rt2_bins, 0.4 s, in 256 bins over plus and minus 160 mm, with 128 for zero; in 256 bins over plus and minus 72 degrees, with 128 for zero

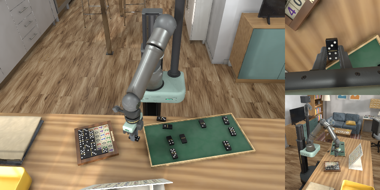R 507 -64 66, 0 0 -100, -94 35 0, 24. Base. Camera 1161 41 912, -75 -7 -66, -7 100 -3

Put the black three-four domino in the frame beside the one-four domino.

0 141 55 128 128 128 78 218 128 128 128
